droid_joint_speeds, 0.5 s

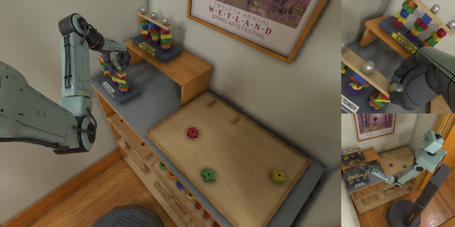R joints -30 16 107 -28 -95 40, 603 205 176, 2 0 -100, 94 -34 2, 18, tips 19 38 148, 31 75 150, 8 75 149, -13 51 68. Torso joints 833. Base. Camera 55 -283 678, 59 25 -76, 39 -92 0

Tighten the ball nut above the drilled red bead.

[-0.14, 0.31, -0.48, -0.43, -0.55, 1.07, 0.98, -0.001, -0.002, 0.000, 0.001, 0.003, 0.000, 0.000, 0.000, 0.000, 0.000, 0.000, 0.000, 0.000, 0.000, 0.000, 0.000]
